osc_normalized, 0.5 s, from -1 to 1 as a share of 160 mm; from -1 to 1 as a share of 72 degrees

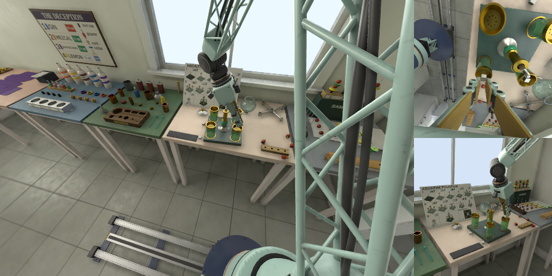R 639 201 163, 4 -45 -89, 100 9 0, 15. Base. Camera 56 230 660, 64 16 -75, 25 -97 0

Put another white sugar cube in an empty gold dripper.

[0.000, 0.002, -0.127, -0.003, -0.001, 0.001, 0.66, 0.000, 0.000, 0.000]
